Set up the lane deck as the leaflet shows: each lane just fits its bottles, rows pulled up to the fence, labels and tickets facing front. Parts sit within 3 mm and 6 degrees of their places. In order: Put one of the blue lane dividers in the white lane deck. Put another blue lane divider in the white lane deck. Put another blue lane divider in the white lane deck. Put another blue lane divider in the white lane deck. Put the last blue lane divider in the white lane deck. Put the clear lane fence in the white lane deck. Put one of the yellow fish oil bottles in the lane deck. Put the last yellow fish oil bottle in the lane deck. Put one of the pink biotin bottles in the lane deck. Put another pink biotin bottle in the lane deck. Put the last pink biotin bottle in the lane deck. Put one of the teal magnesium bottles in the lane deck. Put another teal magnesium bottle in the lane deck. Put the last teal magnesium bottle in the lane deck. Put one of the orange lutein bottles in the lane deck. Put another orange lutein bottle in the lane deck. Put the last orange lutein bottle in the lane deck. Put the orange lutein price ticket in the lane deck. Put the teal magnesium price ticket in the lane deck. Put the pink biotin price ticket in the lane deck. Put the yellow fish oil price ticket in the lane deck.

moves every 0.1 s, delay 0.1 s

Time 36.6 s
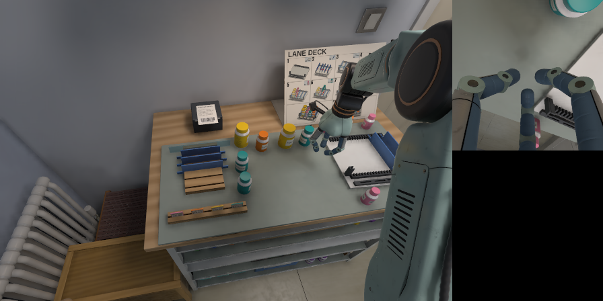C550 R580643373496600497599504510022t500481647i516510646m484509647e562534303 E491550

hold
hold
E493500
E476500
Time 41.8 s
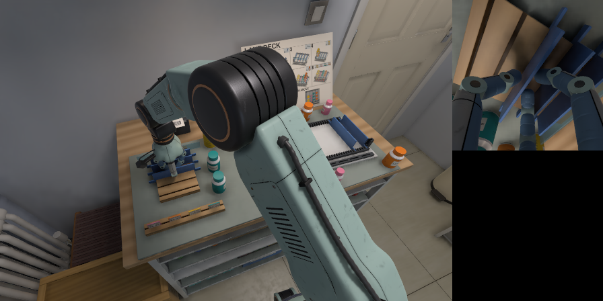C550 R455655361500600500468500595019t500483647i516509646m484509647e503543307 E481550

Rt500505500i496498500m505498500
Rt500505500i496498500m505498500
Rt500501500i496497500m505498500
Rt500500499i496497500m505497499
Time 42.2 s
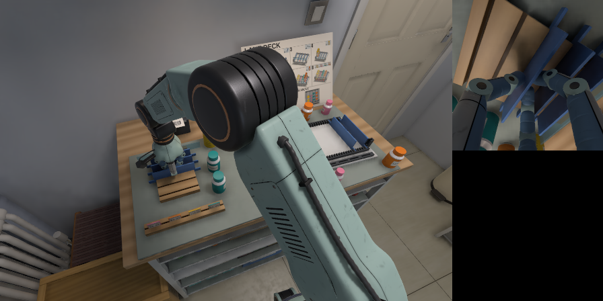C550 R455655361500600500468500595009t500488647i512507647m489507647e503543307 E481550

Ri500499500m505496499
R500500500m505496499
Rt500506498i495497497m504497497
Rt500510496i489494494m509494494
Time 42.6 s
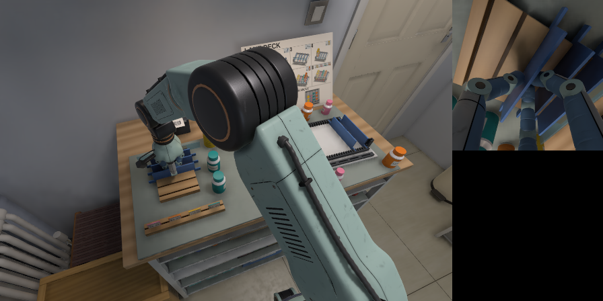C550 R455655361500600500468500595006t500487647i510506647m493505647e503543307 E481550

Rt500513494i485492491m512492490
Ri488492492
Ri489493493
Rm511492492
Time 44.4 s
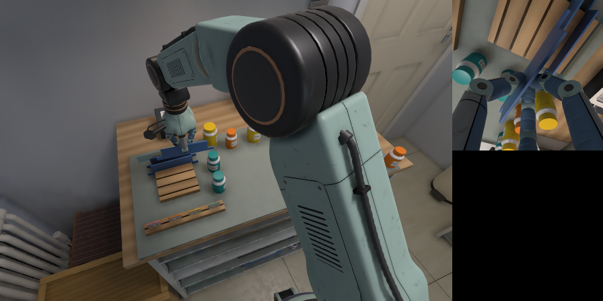C550 R469630365500600500475500597001t500489646i506504645m494504646e516530300 E481550

R551491514500518500500
R552494514499519499500
R552496515499519499500
R550498515499519499500
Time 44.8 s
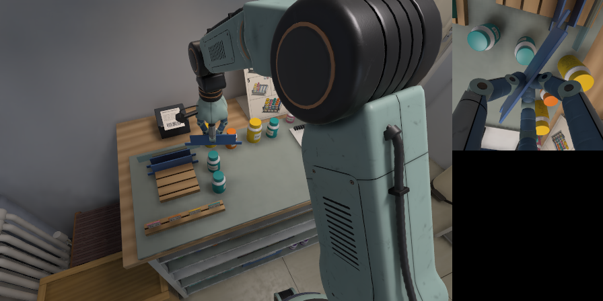C550 R492625371499600499500501600001t500489646i506505645m494504646e526526300 E481550

R551499515500519499500
R552500515500519499500
R551500515500519500500
R551500515500519500500
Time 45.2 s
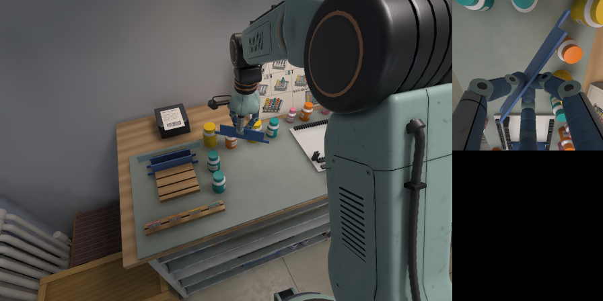C550 R514625378499600498529502596001t500489646i506505645m494504646e534525302 E481550

R551500515499519499500
R551501515499519499500
R550502515500518500500
R550503515500519500500
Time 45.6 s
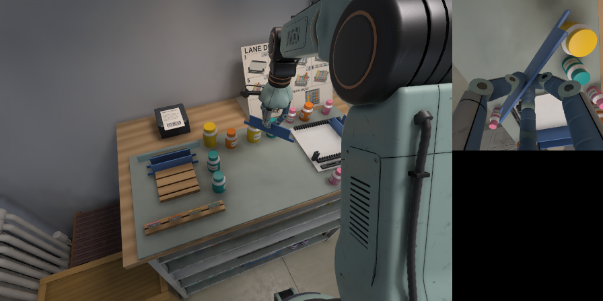C550 R537625384498600498555503583001t500489646i506505645m494504646e542527306 E481550

R550505514500519500500
R550506515500518499500
R552508515500519499500
R550510515500519500500t500512494m511494494
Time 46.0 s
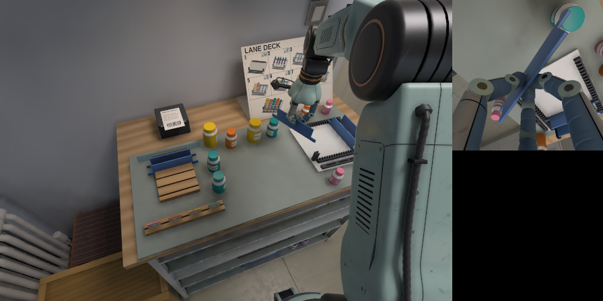C550 R559627391497600498576504564001t500489646i506505645m494504646e550532311 E481550

R551511515500519500500
R550513515500517500500
R548516514500514500500i489492492m512491492
R546521513501511499500
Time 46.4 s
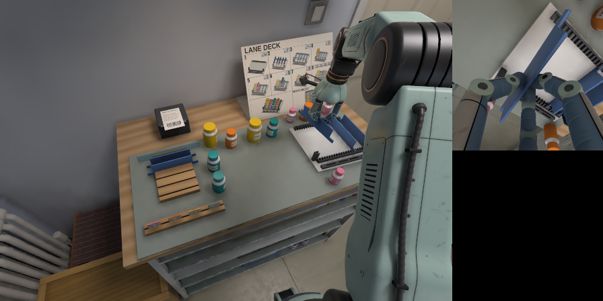C550 R581632397496600498591505541001t500490646i506505646m494505646e561540319 E481550

R541524512501508499500
R531525509500505500500m512492492
R520525506
R510520503501501499500
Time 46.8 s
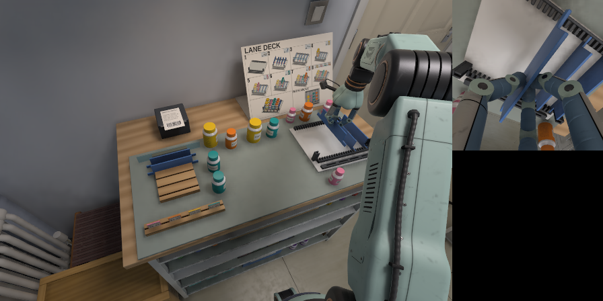C550 R599642402495600498596505529001t500490646i506505645m494505646e571552325 E481550

R503513501
R500506500
R500502500
hold
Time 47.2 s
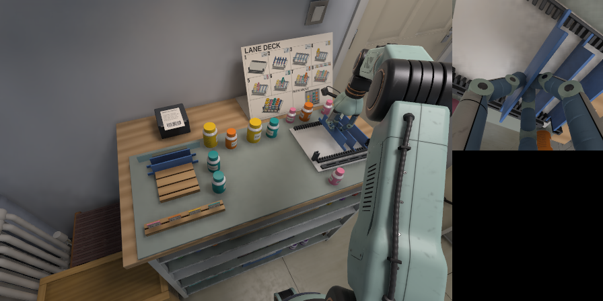C550 R602648403496600499596504528001t500490646i506505645m494505646e573556327 E481550

hold
R500503499497499499500
R501506498495499497500
R501507500497499498500
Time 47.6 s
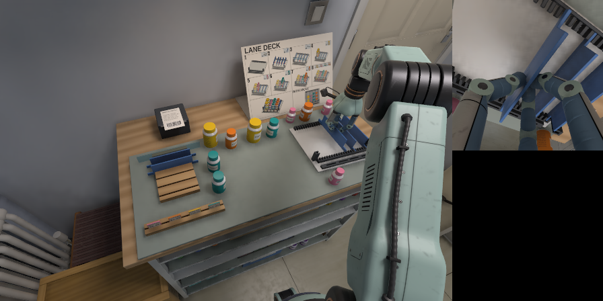C550 R602649402497600496596504528001t500490646i506505645m494505646e573557328 E481550

R500506501
R499504502
R499504502501500500500
R500505500502500501500
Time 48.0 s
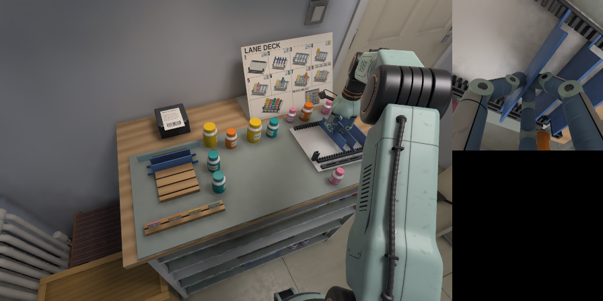C550 R602652403499600495596503529001t500490646i506505645m494505646e572559329 E481550

R500505499503500501500
R500505499503500501500
R501505499503500500500
hold
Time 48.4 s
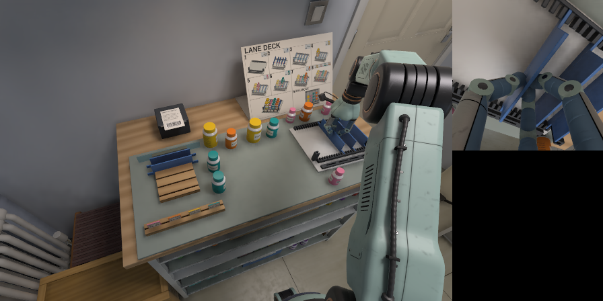C550 R602654402497600499596503529001t500490646i506505645m494505646e573558328 E481550

R500501500
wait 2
Rt500509495i492494495m509494494
R501501500t500506497i495496497m506496496
Rt500502499i498499499m502499499
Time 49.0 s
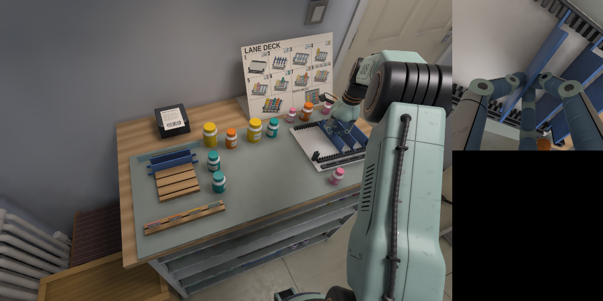C550 R602654402498600500596502529001t500490646i506505645m494505646e573557328 E481550

Rt500499500i501500500m499500500
Rt500497500i502501500m497501500
Rt500496500i504502500m496502500
Rt500492499i507504500m491504500
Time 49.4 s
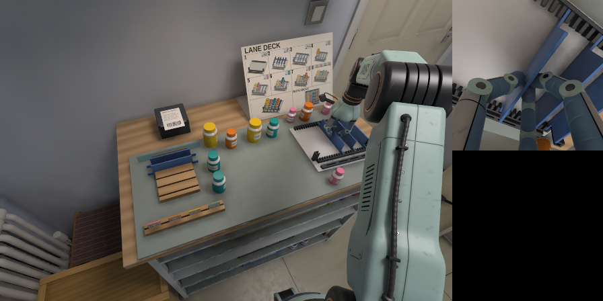C550 R602654402498600500596502529005t500487647i507506646m493505646e573557328 E481550

Rt500494500i507503501
Rt500497500i506502501
hold
hold
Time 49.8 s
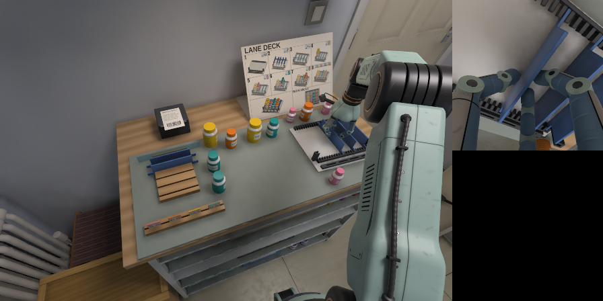C550 R602654402498600499596502529020t500480647i514509646m485509646e573557328 E481550

R500493500i501501500
R499485500t500498500i503502500m497501500
R493477498
R485473497500499501500
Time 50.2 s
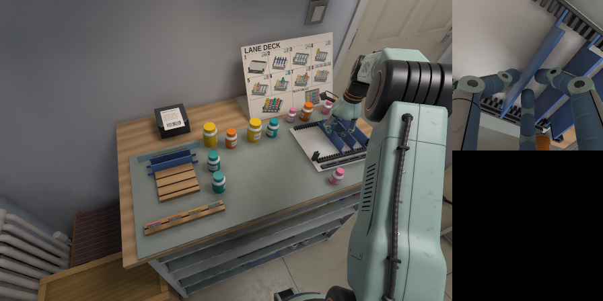C550 R602651402498600499596502529022t500480647i516510646m484509646e572556327 E481550

R471474493500496501500
R458480490499493500500
R449485489499489499500
R447490488500486500500
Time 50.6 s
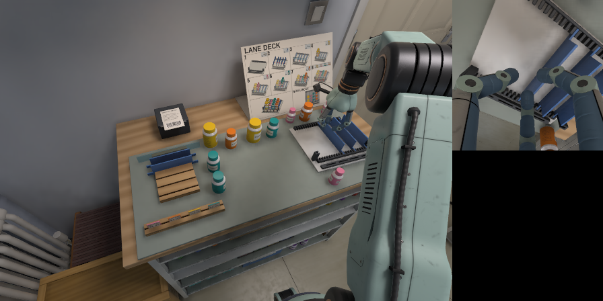C550 R590641399497600499594503534027t500479647i519511646m481510646e565546323 E481550

R447494488500483500500
R446496488500481500500
R445498488500481500500
R446500488500480500500
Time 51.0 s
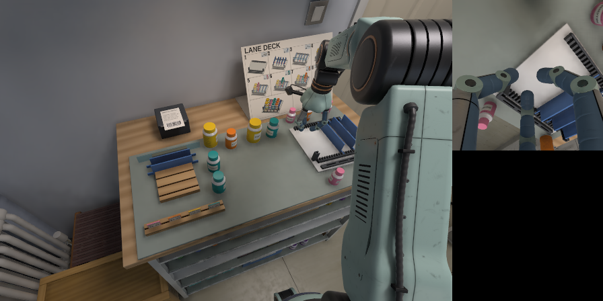C550 R567638394499600499583502556027t500479647i519511646m481510646e554537317 E481550

R447500488499480500500
R446500487499480501500
R447500488500481501500
R446500488500480500500
